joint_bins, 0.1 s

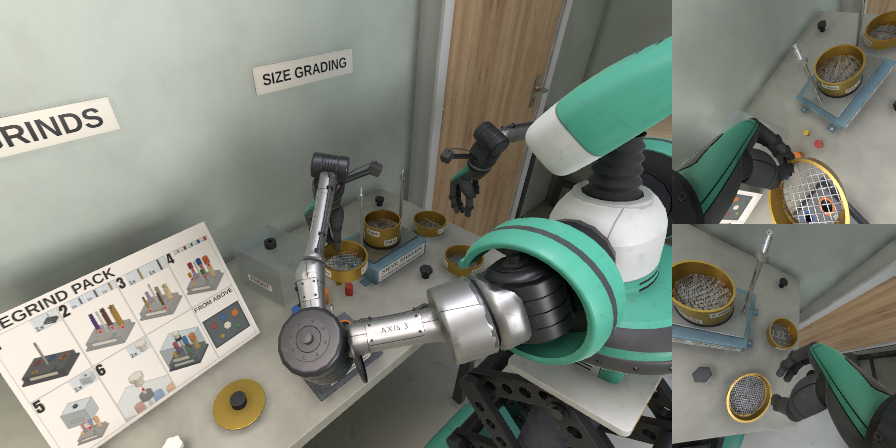R joints 103 57 -86 134 78 -99 101, 381 -147 170, -27 11 -96, 86 -42 -29, 25, tips 15 27 125, 24 67 125, 6 67 125, -10 40 66, -22 39 60. L joints 69 56 -43 113 73 -99 28, 474 223 198, -28 9 -96, -91 29 29, 0, tips 15 -38 124, 23 -52 126, 7 -53 125, -10 -43 56, -22 -42 51. Torso joints 226. Base. Camera -70 622 712, 66 -49 -56, -63 -78 -5

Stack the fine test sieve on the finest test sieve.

125 129 125 128 123 131 127 68 128 128 128 128 128 128 128 128 128 128 128 128 128 128 128 128 128 128 127 128 128 128 0 128 128 128 128 128 128 128 128 128 128 128 128 128 128 128 128 128 128 128
